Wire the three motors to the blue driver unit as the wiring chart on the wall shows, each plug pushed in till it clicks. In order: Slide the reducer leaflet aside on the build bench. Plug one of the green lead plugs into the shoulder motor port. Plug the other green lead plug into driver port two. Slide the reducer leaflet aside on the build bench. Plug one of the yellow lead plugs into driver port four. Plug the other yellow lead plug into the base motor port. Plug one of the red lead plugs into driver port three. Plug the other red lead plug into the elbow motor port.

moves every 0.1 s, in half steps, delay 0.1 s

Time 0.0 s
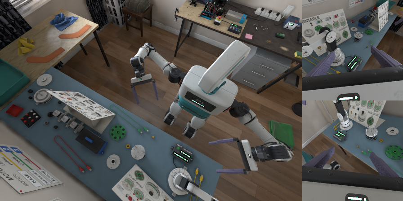C566 R497711340528564428406532492128e495704451 L584695254419558495479479596128e691710263

hold
R500496500 L500496500
R500486500e500486500 L500486500e500486500
R500472500e502470501 L500472500e502472501
R500462500e497466497 L500460500e497464497
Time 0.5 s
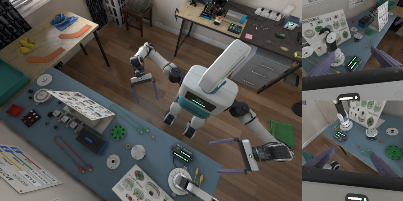C566 R497708339528564428406532492128e495703451 L584693254419558495479479596128e691708263

R500458500e495468496 L500458500e493464495
R500460500e497464497 L498460499e497464497
R500462500e500462500 L500464500e500464500
R500462500e498464499 L502462501e500464500
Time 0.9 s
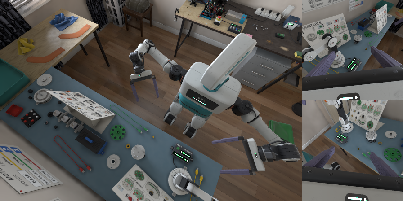C566 R497699340528564428406532492128e494696450 L584683254419558495479479596128e690700262

R500462500e500460500 L500460500e500460500
R500458500e502456501 L500458500e500456500
R500464500e500462500 L500466500e502462501
R500466500e500466500 L500466500e500466500
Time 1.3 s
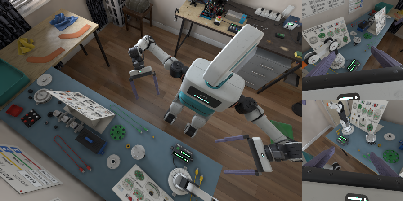C566 R497690340528564428406532492128e494687450 L584675254419558495479480596128e690691262

R500464500e500462500 L500462500e500464500
R500460500e502458501 L500460500e502460501
R502462501e500462500 L500464500e502462501
R500464500e500464500 L500464500e500464500
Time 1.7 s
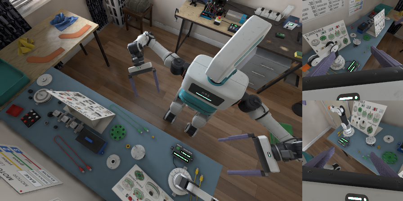C566 R497682340528564428406532492128e494678450 L584666254419558495479479596128e690683262

R500464500e502462501 L500464500e499462502
R500470500e501464503 L500468500e504466501
R500480500e506468507 L500478500e509470505
R500492500
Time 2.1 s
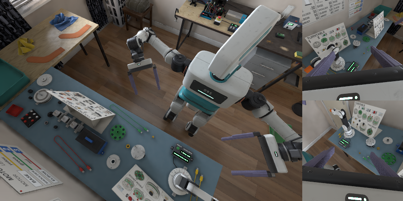C566 R497675340528564428406532492128e494671451 L584659254419558495479479596128e690675262

L500500500
hold
hold
hold
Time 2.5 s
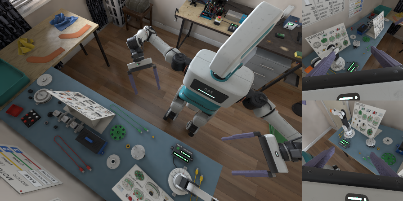C566 R497675340528564428406532492128e495668451 L584659254419558495479480596128e692674263

B500500499
B500500495
B500500487
B500500479
B500500471
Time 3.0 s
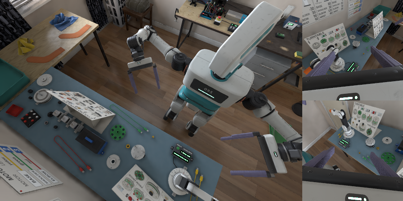C566 R497675341526564428405532494128e496668453 L582659254419558496481479596128e690674262

B500500463
B500500456
R499500502 L497500501 B500500450
B500500443
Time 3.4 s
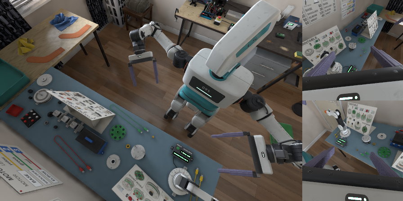C566 R494675353518564425405532504128e506668464 L570659257419558505492479598128e677674253

B500500437
B500500433
B500500429
B500500425
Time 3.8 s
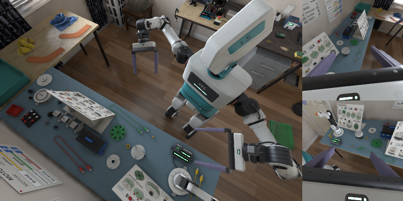C566 R493675374504564423408532522128e526668481 L549659266421558520510479597128e654674241

B500500422
B500500419
B500500418
B500500418
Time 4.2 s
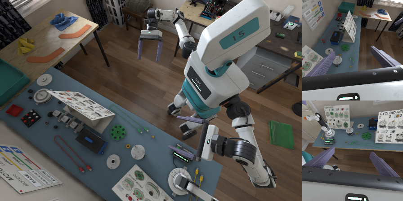C566 R497675400486564424416532543128e554668496 L526659281428558539533479592128e622674233

B500500419
B500500419
B500500421
B500500424
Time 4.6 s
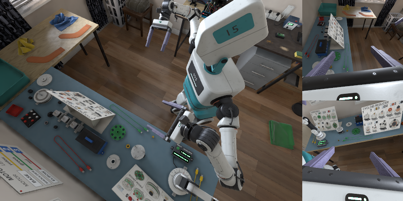C566 R508675425467564430429532563128e587668504 L506659303440558555555479581128e587674232

B500500428
B500500432
B500500437
B500500442
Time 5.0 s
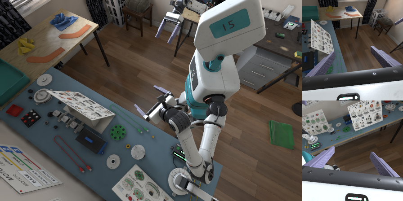C566 R523675445453564439445532577128e617668504 L494659327454558567571479567128e556674239

B500500448
B500500455
B500500463
B500500470
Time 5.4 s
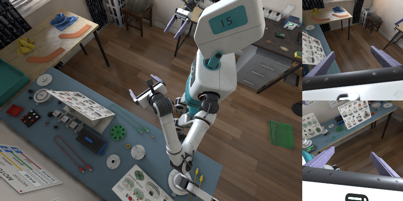C566 R536675457444564448458532585128e639668500 L488659345465558574581479554128e536674249

B500500477
L501500498 B500500485
R498500499 B500500493
L499500497 B503500499
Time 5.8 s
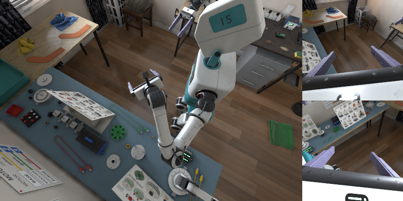C566 R542675462440564452464532588128e648668497 L487659353471558576585479548128e527674254

B509500501
R498500499 L498500499 B517500500
B525500500
B533500500
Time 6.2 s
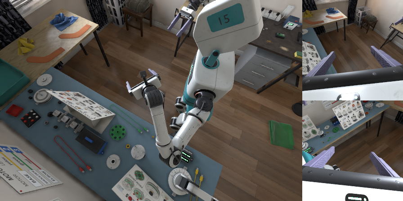C566 R539674463440564452464532588128e645668498 L483659354471558576585480548128e524674255

B540500500
B546500499
B551500499
B556500500
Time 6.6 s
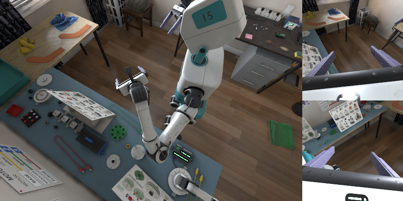C566 R523675467440564452464532588128e629668503 L467659359471558576585480548128e508673259

B561500500
B565500500
B567500500
B569500500
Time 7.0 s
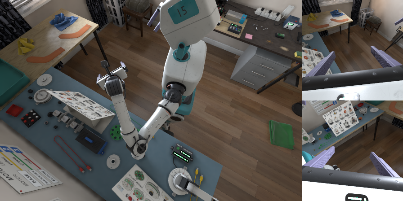C566 R497675475440564452464532588128e603668510 L442659366471558576585480548128e482673267

B570500500
B570500500
B570500500
B568500499
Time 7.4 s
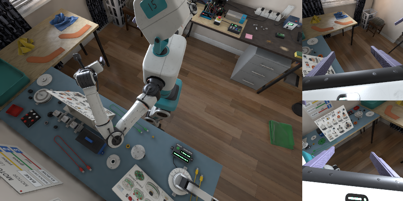C566 R468675483440564452464532588128e574668519 L412659375471558576585479548128e452673275

B566500499
B562500500
B558500500
B554500500
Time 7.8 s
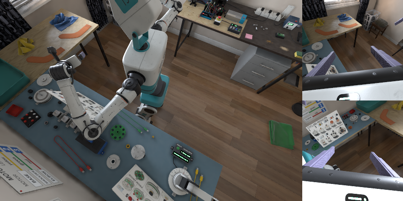C566 R440675492440564452465532588128e546668527 L384659383471558576585479548128e424673284

B548500500
B542500500
B535500500
B528500500
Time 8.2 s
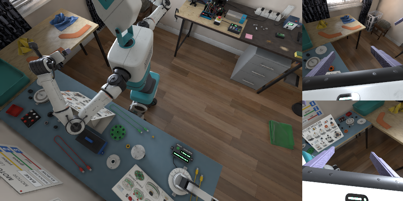C566 R419675498440564452465532588128e525668533 L363659389471558576585479548128e403673290

B521500500
B514500500
hold
B501500503
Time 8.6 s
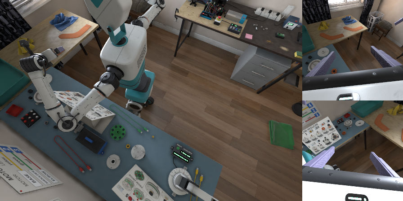C566 R409675500440564452465532588128e515668536 L353659392471558576585479548128e394673292

B499500509
B500500516
B500500522
R498500499 B501500529
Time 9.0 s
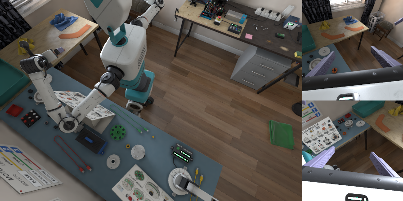C566 R407675499441564451462532587128e512668537 L354659389469558575584480550128e397673290

L501500498 B501500536
B500500542
R498500499 B500500547
B500500553
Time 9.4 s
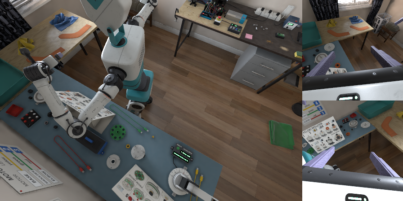C566 R397675492447564445453532582128e498668541 L356659377461558572578479559128e410673283

B500500558
B500500563
L501500498 B500500567
B500500571
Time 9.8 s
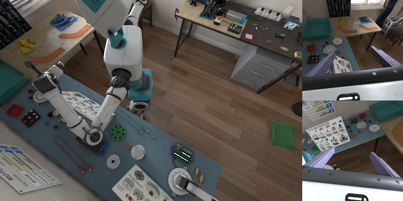C566 R384675478457564436440532573128e474668544 L364659357449558564567479572128e433673275

B500500575
B500500578
R501500498 B500500579
B500500581
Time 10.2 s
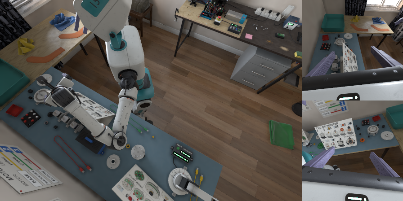C566 R371675457473564428425532557128e443668541 L378659335436558551549479585128e464673270

R500500500 B500500583
B500500583
B500500583
R500500500 B500500583
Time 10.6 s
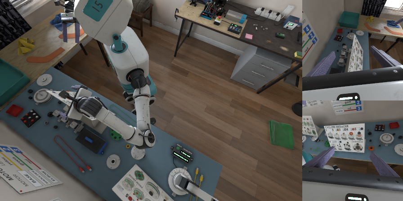C566 R362675430492564424413532537128e411668530 L400659314425558533526479594128e499673273

B500500582
B500500580
B500500578
B500500575
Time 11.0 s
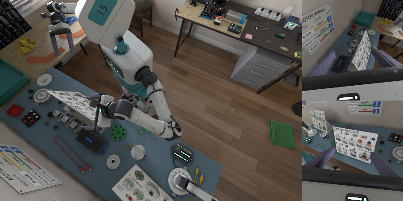C566 R360675402511564424406532514128e382668512 L425659300420558514502479598128e532673285

B500500572
B500500569
B500500564
B500500559
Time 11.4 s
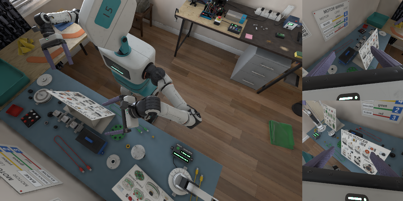C566 R364675378528564428406532493128e361668490 L451659292419558495480479596128e558673301

R499500502 B500500554
B500500549
B500500544
B500500538
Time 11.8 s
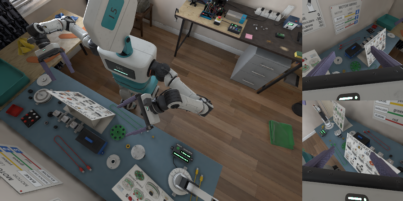C566 R370675361539564434408532477128e349668471 L471659291420558482464479591128e575673318

L498500499 B500500531
B500500524
B500500518
R497500501 L497500501 B500500511
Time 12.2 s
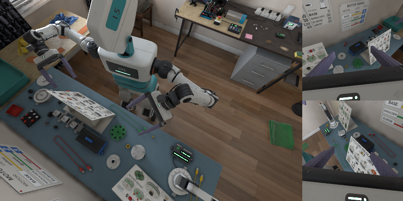C566 R376675351545564438411532468128e344668458 L482659292423558474455479587128e583674329

hold
hold
hold
hold
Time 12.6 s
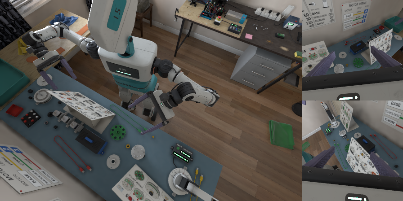C566 R376675350547564439412532466128e343668456 L484659292423558472454479586128e584673331

hold
R497506497500496500460
R492512493501492498460
R486522486501486496460
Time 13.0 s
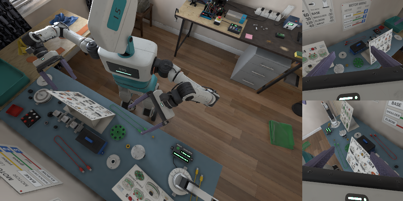C566 R376676349548564440412532464127e343668456 L484659292423558472454479586128e584673330

R482532480502480494460
R477542475503476493460
R474548473503474493460
R472548472503472493479
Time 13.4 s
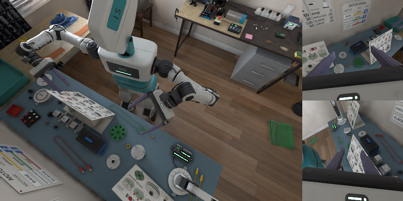C566 R372683345560562450421537452047e339668450 L484659292423558472454479586128e584673331

R471546474503472493500
R471546474505472493500
R471548474504472495500
R471548474504472495500
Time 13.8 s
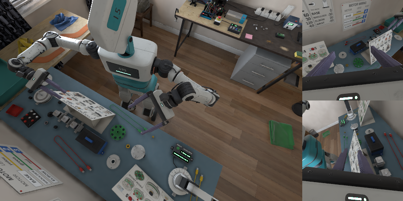C566 R365693339573559466436543437036e334670435 L484659292423558472454480586128e584673331

R471546474507474494500
R472542477506476496500
R475536480503478497500
R484526486503484499500
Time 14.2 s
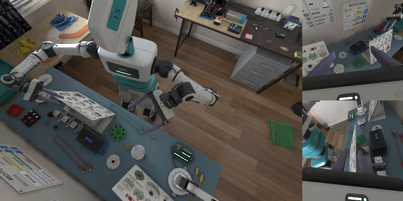C566 R359703334581556484452548427036e331675417 L484659292423558472453480586128e584673331

R490516492503490499500
R495506496
R498502499
hold
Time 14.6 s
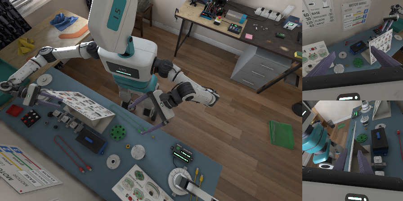C566 R357706332583555490458550424036e331677407 L484659292423558472454480586128e584673331

hold
hold
R507504498500500500494
R516510497
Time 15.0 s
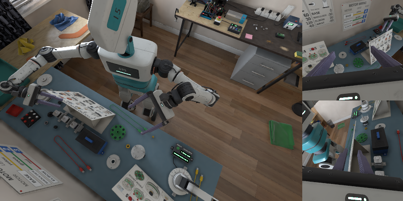C566 R357706332583555490457550424036e331677408 L484659292423558472454479586128e584673331

R529520496501500503500
R538526495
R540528496
R536526494
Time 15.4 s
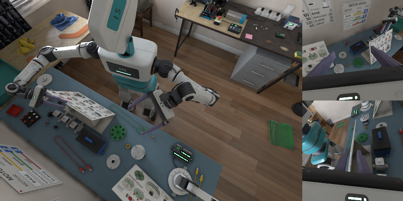C566 R364711331582557490457550425030e331678409 L484659292423558472454479586128e584673330

R532522495
R525516496500502500470
R513510499
R506506500
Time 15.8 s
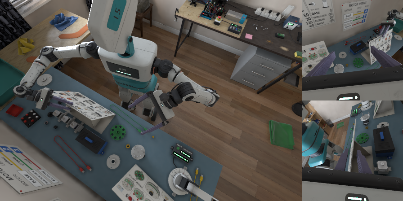C566 R370715330582557490456550425030e331679411 L484659292423558472454479586128e584673330

hold
hold
hold
R501500498500500500500
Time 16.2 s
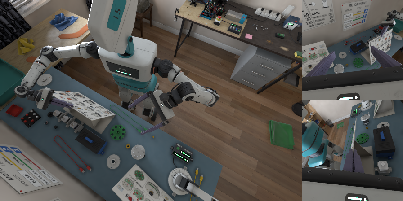C566 R371716330582556490456550425003e331679411 L484659292423558472454479586128e584673330

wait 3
R501500503
R504500508
R510500514
R513502522
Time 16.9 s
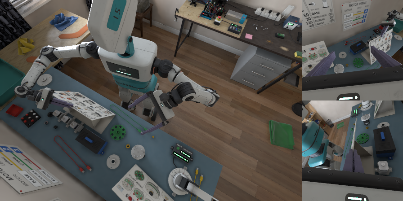C566 R371715331582556490456549425003e331679412 L484659292423558472454479586128e584673330

R514502525
R514502526
R514502526
R512502524
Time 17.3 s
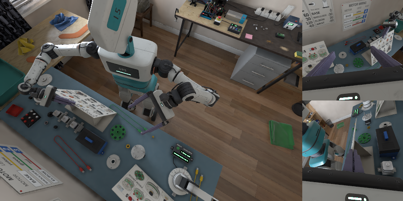C566 R374715336582556489456549425003e331678417 L484659292423558472454479586128e584673331

R511502521
R509502516500498500527
hold
hold
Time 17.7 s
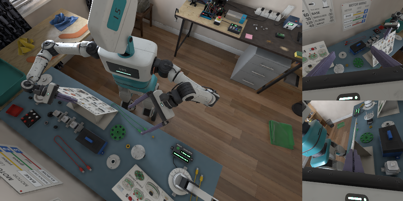C566 R376715340582556489456549425003e331676422 L484659292423558472454479586128e584673331

hold
hold
R500500500
hold
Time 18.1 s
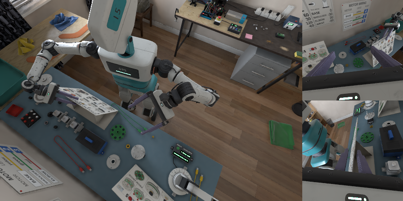C566 R376716340582556490457549425030e331676422 L484659292423558472454479586128e584674331

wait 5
R494494500 L504504495501496498460
R485490501 L510508491500492496460
R473482505 L517512483498484493460
R464474506 L524518475499478491500
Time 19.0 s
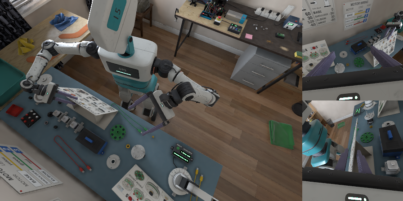C566 R374714340582556489456549425030e331676421 L485660291425559470451480585128e585673331

R457464506502500501500 L531524469498472489460
R463460503501500503506 L535528462499468487460
R486460497500500504500 L538528461499466487460
R514464490499498508500 L539528463499466487460
